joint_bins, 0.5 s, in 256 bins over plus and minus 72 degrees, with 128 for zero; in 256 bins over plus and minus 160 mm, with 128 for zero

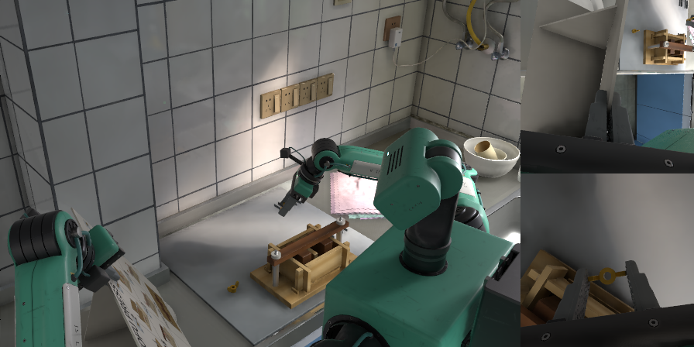R joints 59 67 -52 113 -103 72 10, 601 -333 162, 43 27 -86, 53 -85 0, 40. L joints 109 82 -69 112 -51 91 28, 441 364 430, 24 -57 -78, -31 -81 50, 3. Torso joints 585. Base. Camera -224 778 1048, 55 -67 -49, -77 -64 1

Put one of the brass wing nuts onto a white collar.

116 167 133 147 148 110 118 3 128 128 128 128 128 128 128 1 128 128 128 128
